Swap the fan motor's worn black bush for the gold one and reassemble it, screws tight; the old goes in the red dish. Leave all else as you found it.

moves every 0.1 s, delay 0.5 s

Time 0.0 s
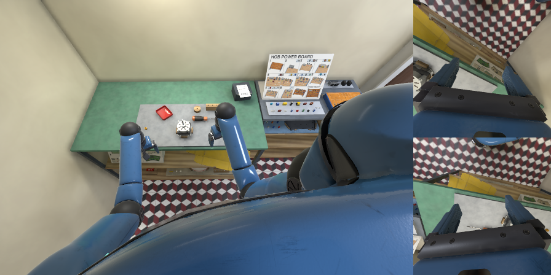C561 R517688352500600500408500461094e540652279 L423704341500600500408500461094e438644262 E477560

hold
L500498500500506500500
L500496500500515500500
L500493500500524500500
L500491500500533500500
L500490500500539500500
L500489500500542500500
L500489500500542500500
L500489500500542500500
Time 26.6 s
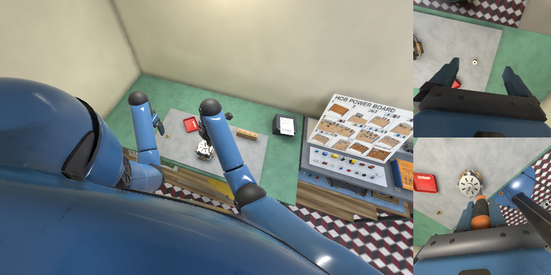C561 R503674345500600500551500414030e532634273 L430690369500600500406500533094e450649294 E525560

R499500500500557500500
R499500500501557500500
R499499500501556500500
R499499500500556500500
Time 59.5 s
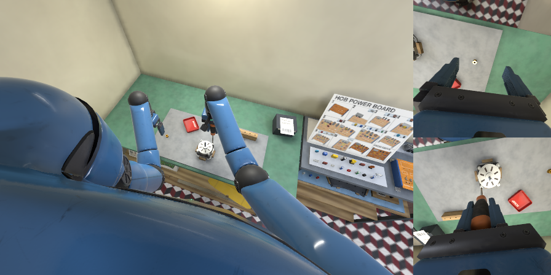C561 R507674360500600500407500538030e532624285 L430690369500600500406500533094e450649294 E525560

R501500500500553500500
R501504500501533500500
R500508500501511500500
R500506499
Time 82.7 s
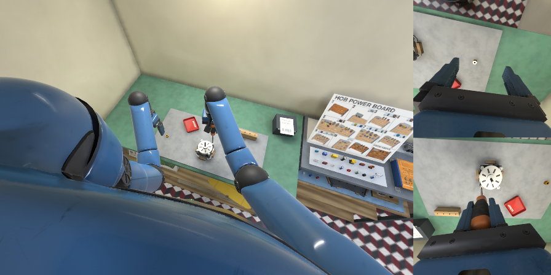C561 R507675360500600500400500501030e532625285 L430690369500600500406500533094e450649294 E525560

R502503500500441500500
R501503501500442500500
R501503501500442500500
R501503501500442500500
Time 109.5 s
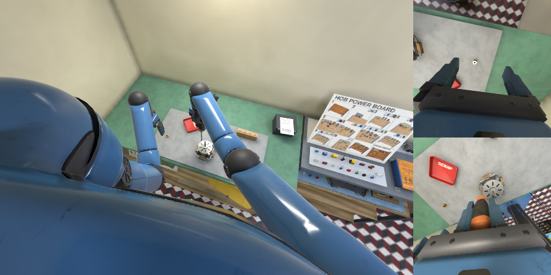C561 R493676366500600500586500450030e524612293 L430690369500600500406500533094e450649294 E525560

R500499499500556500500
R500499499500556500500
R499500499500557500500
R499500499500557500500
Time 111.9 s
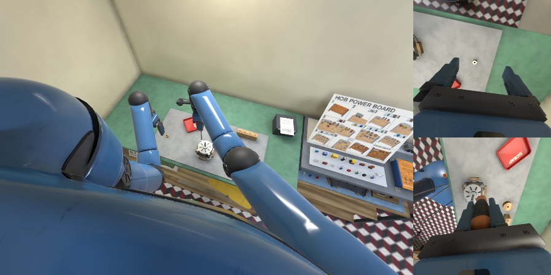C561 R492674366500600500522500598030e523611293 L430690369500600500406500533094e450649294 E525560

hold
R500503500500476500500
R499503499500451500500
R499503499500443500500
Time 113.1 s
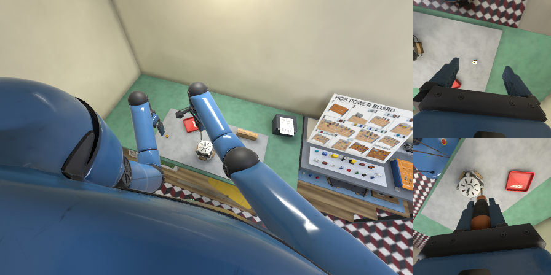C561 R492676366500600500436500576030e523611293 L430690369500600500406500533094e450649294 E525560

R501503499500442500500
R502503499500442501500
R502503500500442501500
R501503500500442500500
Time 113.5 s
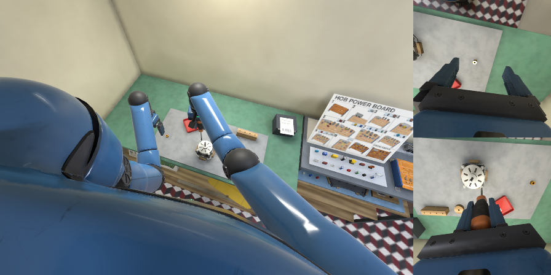C561 R492676365500600500400500500030e523612292 L430690369500600500406500533094e450649294 E525560

R501503500500441500500
R501503500500441500500
R501503501500442500500
R500503501500442500500
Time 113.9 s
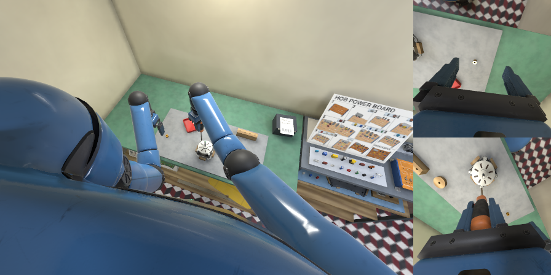C561 R493676365500600500436500424030e524613292 L430690369500600500406500533094e450649294 E525560

R500503501500442500500
R500503501500442500500
R500502501500446500500
R500499500500466500500
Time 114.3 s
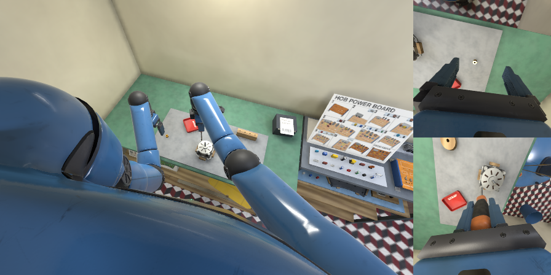C561 R493676365500600500518500402030e524613292 L430690369500600500406500533094e450649294 E525560

R500495500500491500500
R500494499500522500500
R500496498500546500500
R500499498500555500500
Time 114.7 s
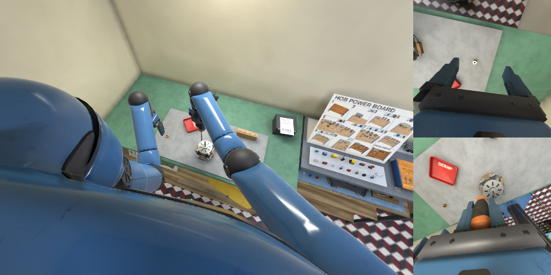C561 R493676366500600500586500450030e524612293 L430690369500600500406500533094e450649294 E525560

R500499498500556500500
R500500499500556500500
R499500499500557500500
R499499499501557500500
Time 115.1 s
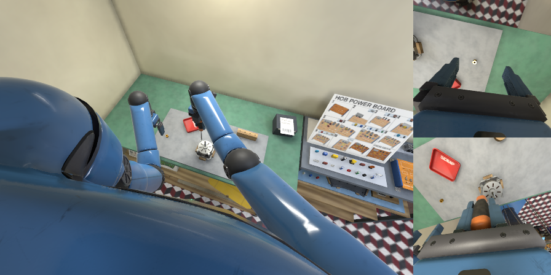C561 R493674365500600500583500444030e524612292 L430690369500600500406500533094e450649293 E525560

R499499499501557500500
R499499499500557500500
R499499500500557500500
R499500500500557500500
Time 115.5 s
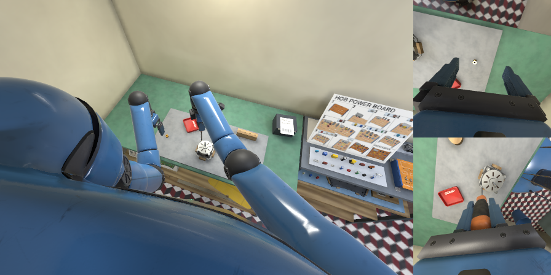C561 R493674365500600500512500401030e524613292 L430690369500600500406500533094e450649294 E525560

R499500500500557500500
R499499501500557500500
R499499501500557500500
R499499501500557500500
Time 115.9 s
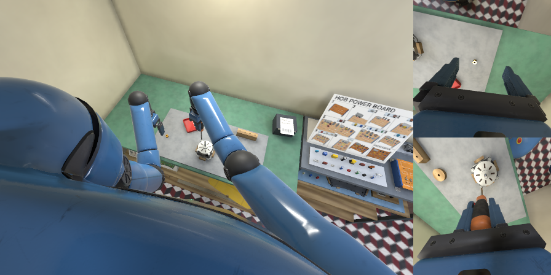C561 R493674365500600500431500427030e524613291 L430690369500600500406500533094e450649294 E525560

R500500500500556500500
R500500501501556500500
R500500501501557500500
R500499501500557500500
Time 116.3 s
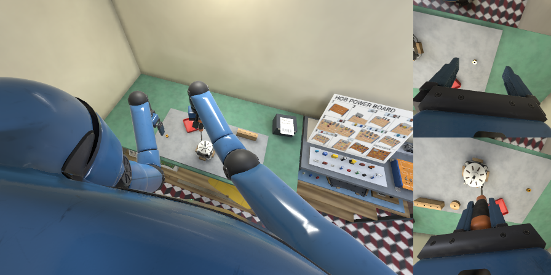C561 R492674365500600500400500506030e524613292 L430690369500600500406500533094e450649294 E525560

R501499501500557500500
R501499501500557500500
R501500500500553500500
R501504500501533500500
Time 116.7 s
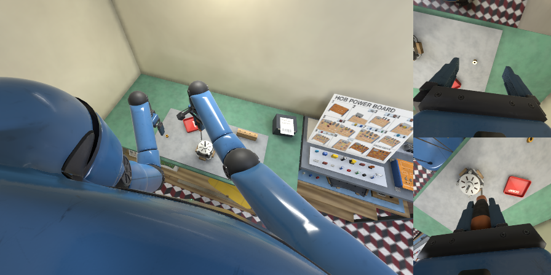C561 R492674366500600500440500580030e523612292 L430690369500600500406500533094e450649294 E525560

R501508499
R500506499500502500500
hold
hold
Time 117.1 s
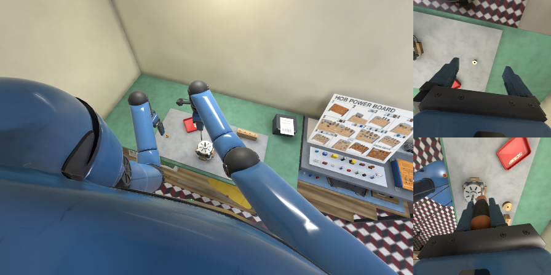C561 R492674366500600500522500598030e523611293 L430690369500600500406500533094e450649294 E525560

hold
R500503500500475500500
R499503499500451500500
R499503499500443500500
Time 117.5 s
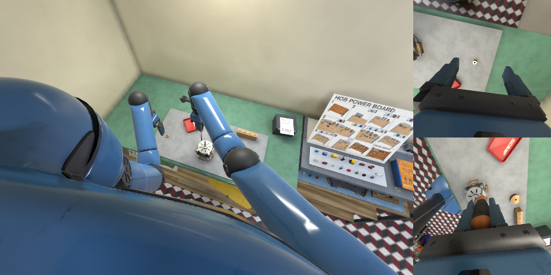C560 R492676367500600500541500591030e523611293 L430690370500600500406500533094e450649294 E525560

R499503499500442500500
R500503499500442500500
R500503499500442500500
R500503499500442500500
R500503499500442500500
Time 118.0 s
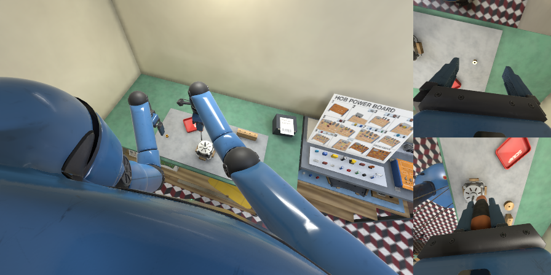C561 R492676366500600500506500600030e523611293 L430690369500600500406500533094e450649294 E525560

R501503499500442500500
R501503499500442500500
R501503499500441500500
R501503499500441500500
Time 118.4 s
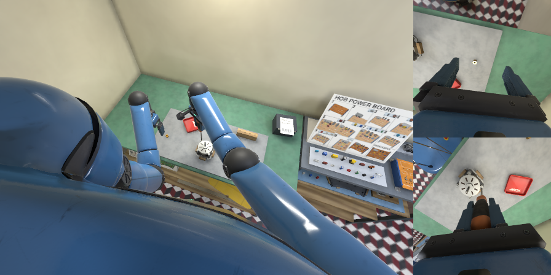C561 R492676366500600500428500569030e523611293 L430690369500600500406500533094e450649294 E525560

R502503499500442500500
R502503500500442500500
R502503500500442500500
R501503500500442500500
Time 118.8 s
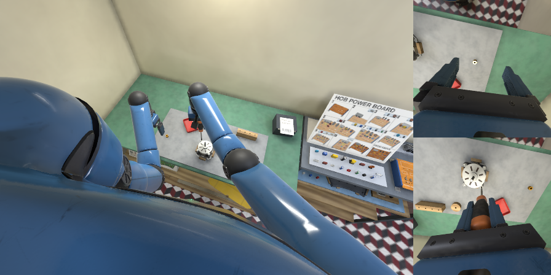C561 R492676365500600500401500489030e523612292 L430690369500600500406500533094e450649294 E525560

R501503501500442500500
R501503501500442500500
R501503501500442500500
R500503501500442500500
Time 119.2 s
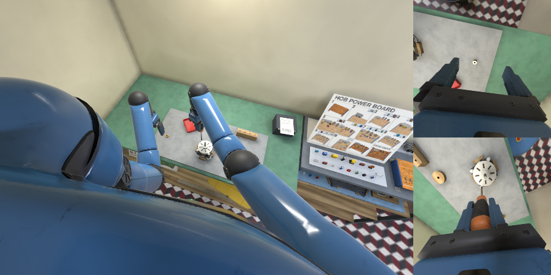C561 R493676365500600500445500417030e524613292 L430690369500600500406500533094e450649294 E525560

R500503501500442500500
R500502501500446500500
R500498500500466500500
R500494500500491500500
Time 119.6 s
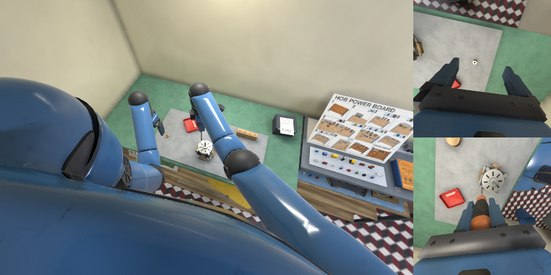C561 R493676365500600500528500404030e524613292 L430690369500600500406500533094e450649294 E525560

R500494500500522500500
R500497498500546500500
R500499498500555500500
R500500498500556500500
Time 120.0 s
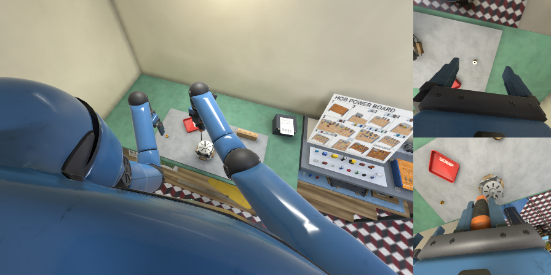C561 R493675366500600500591500458030e524612293 L430690369500600500406500533094e450649294 E525560

R500499499500556500500
R499499499500557500500
R499499499500557500500
R499500499500557500500
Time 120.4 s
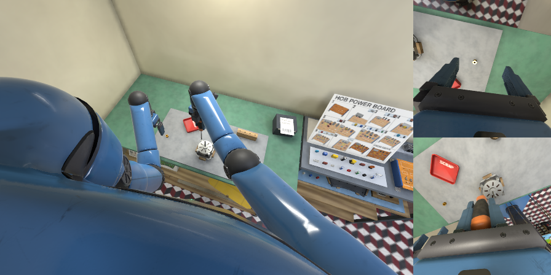C561 R493674365500600500577500436030e524612292 L430690369500600500406500533094e450649294 E525560

R499500499500557500500
R499499500500557500500
R499499500500556500500
R499499500501557500500
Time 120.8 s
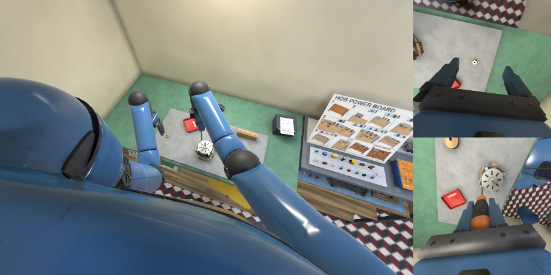C561 R493674365500600500501500400030e524613292 L430690369500600500406500533094e450649294 E525560

R499499500501557499500
R499500501500557500500
R499499501500557500500
R500499501500557500500
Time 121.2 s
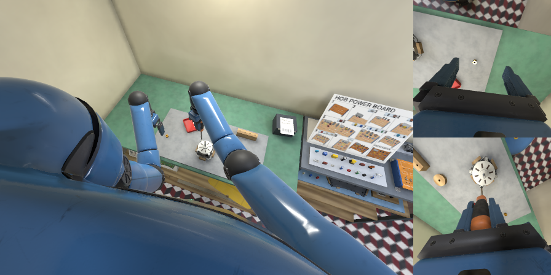C561 R492674365500600500424500435030e524613292 L430690369500600500406500533094e450649294 E525560

R500500501500557500500
R500500501500556500500
R500499501501556500500
R501499501501557500500
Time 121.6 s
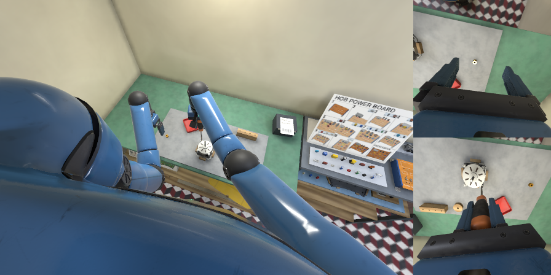C561 R492674365500600500401500517030e523612292 L430690369500600500406500533094e450649294 E525560

R501500500500557500500
R501500500500553500500
R501504500500533500500
R501508500
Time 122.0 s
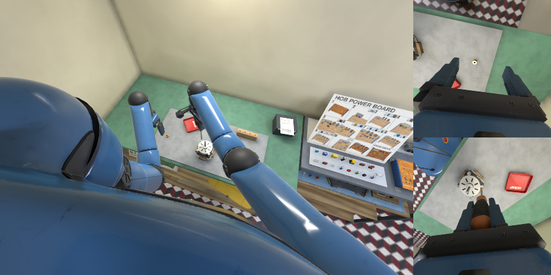C561 R492674366500600500449500586030e523611293 L430690369500600500406500533094e450649294 E525560

R500505500
hold
hold
R499503499500476500500
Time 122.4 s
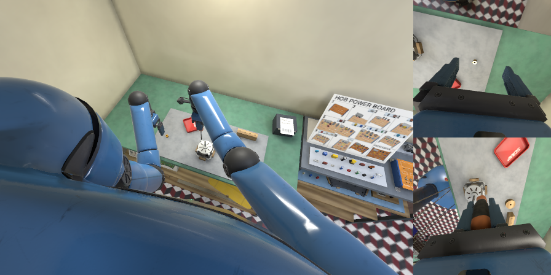C561 R492674366500600500531500595030e523611293 L430690369500600500406500533094e450649294 E525560

R499503499500453500500
R499503498500445500500
R500503498500443500500
R500503498500443500500
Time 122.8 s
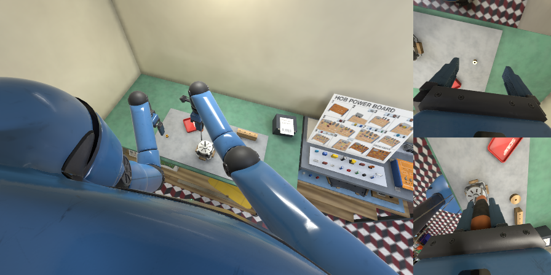C561 R492676366500600500540500592030e523610293 L430690369500600500406500533094e450649294 E525560

R500503499500443500500
R500503499499443500500
R501503499499443500500
R501503498500443500500
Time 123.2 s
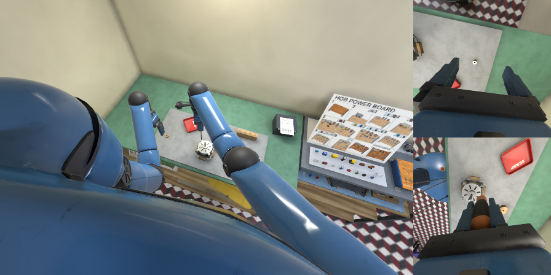C561 R492676366500600500486500599030e523611293 L430690369500600500406500533094e450649294 E525560

R501503498500444500500
R501503499500444500500
R501503499500443500500
R502503499500443500500
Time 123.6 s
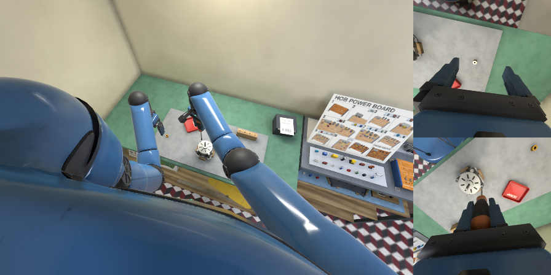C561 R492676366500600500416500554030e523611293 L430690369500600500406500533094e450649294 E525560

R502503500500443500500
R501503500500443500500
R501503500500443500500
R501503500500443500500
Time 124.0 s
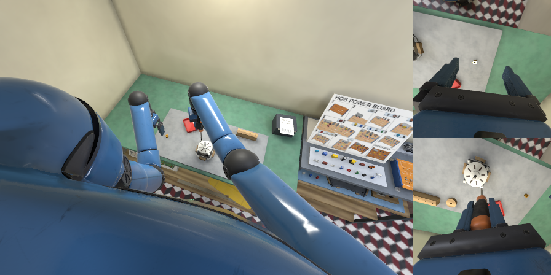C561 R492676365500600500404500473030e523612292 L430690369500600500406500533094e450649294 E525560

R501503500500443500500
R501503501500443500500
R501503501500444500500
R500503501500443500500
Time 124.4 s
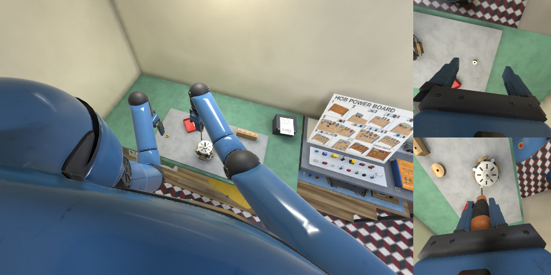C561 R493676365500600500458500409030e524613292 L430690369500600500406500533094e450649294 E525560

R500502501500447500500
R500498500500465500500
R500494500500485500500
R500491500500495500500
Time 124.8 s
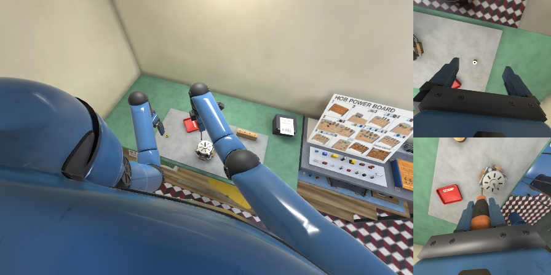C561 R493676366500600500541500409030e524613292 L430690369500600500406500533094e450649294 E525560

R500492499
hold
hold
R500499500
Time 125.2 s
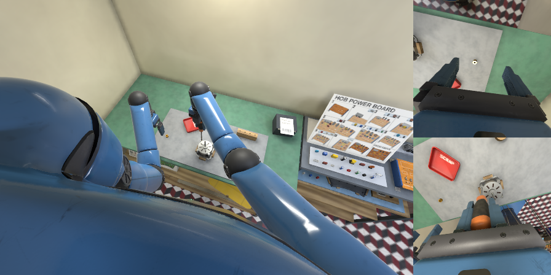C561 R493675366500600500590500457030e524612292 L430690369500600500406500533094e450649294 E525560

hold
hold
hold
R500499498500525500500
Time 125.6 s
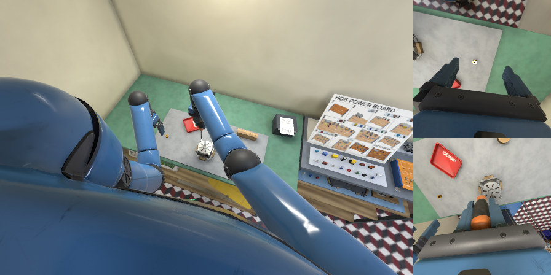C561 R493673366500600500592500461030e524612292 L430690369500600500406500533094e450649294 E525560

R500499496500550500500
R499499495500556500500
R498499494500556500500
R497500493500556500500
R497500491500555500500
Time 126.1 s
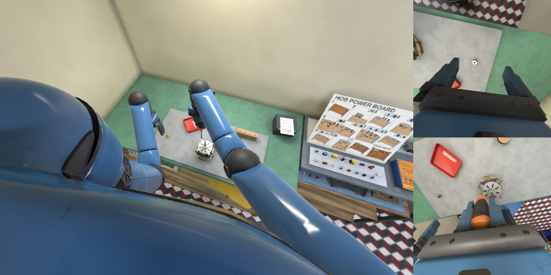C561 R493672366500600500590500456030e524612292 L430690369500600500406500533094e450649294 E525560

R496499490500555499500
R496500490500555499500
R496500490500556500500
R496499490500556500500
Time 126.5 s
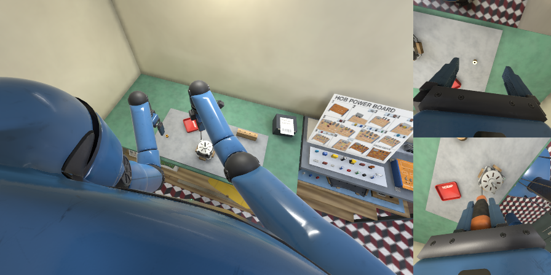C561 R492672363500600500526500403030e524615290 L430690369500600500406500533094e450649294 E525560

R495500490500555500500
R495500490500555500500
R496499491500555500500
R497500491500555500500
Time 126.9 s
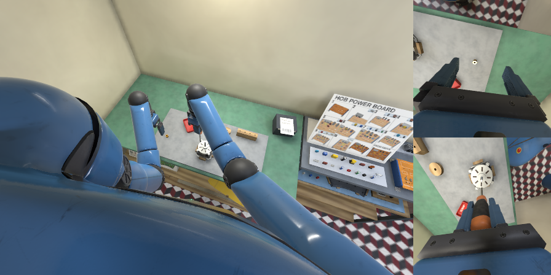C561 R491672359500600500445500417030e524618287 L430690369500600500406500533094e450649294 E525560

R497500492501556500500
R497499493501555500500
R498499494500555500500
R498499496500555500500
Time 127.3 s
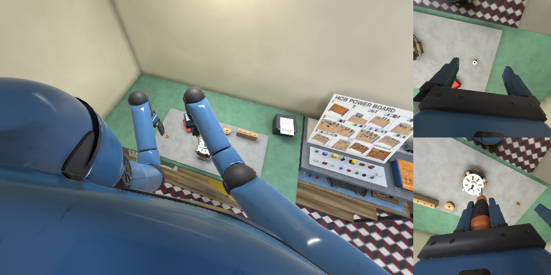C561 R489672355500600500401500486030e523621284 L430690369500600500406500533094e450649294 E525560

R499500497500555500500
R500501499500555500500
R501503500500555500500
R501506500501551500500
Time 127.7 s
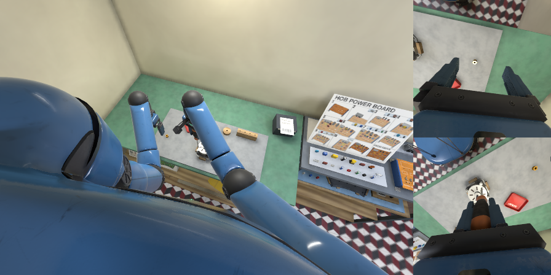C561 R487672352500600500424500565030e523624281 L430690369500600500406500533094e450649294 E525560

R501510500501532500500
R500511500500511500500
R500507500
hold
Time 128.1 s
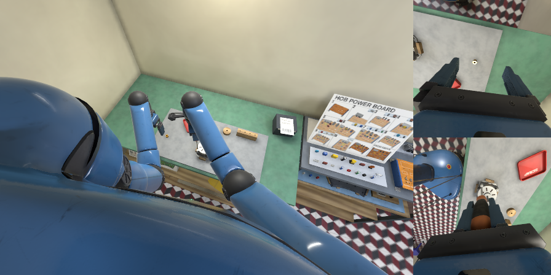C561 R487673351500600500499500600030e523625281 L430690369500600500406500533094e450649294 E525560

hold
hold
R500503499500476500500
R499503499500452500500
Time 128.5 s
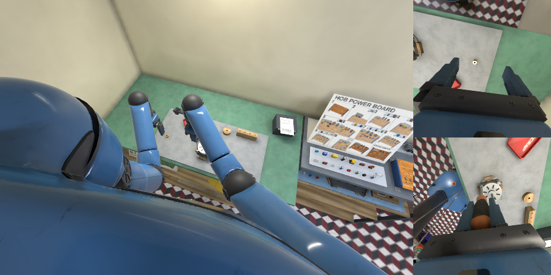C561 R487676351500600500537500593030e523625281 L430690369500600500406500533094e450649294 E525560

R499503499500443500500
R500503499500442500500
R500503499500442500500
R500503499500443500500
R501503499500443500500
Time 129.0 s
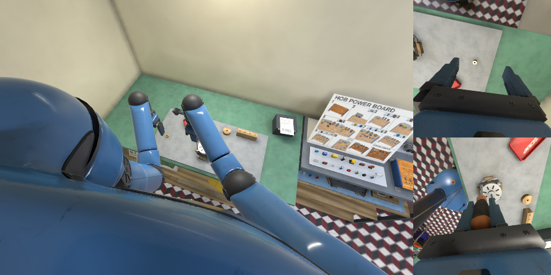C561 R487676351500600500524500597030e523625281 L430690369500600500406500533094e450649294 E525560

R501503499500442500500
R501503499500443500500
R501503499500443500500
R501503499500443500500
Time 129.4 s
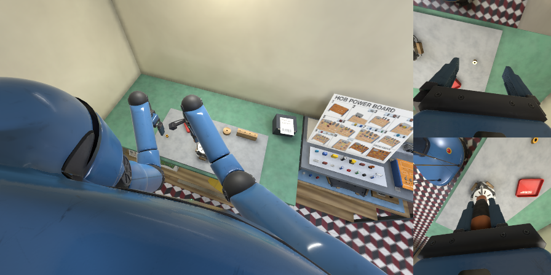C561 R487676351500600500441500581030e523625280 L430690369500600500406500533094e450649294 E525560

R502503499500443500500
R502503500500442500500
R502503500500442500500
R501503500500443500500
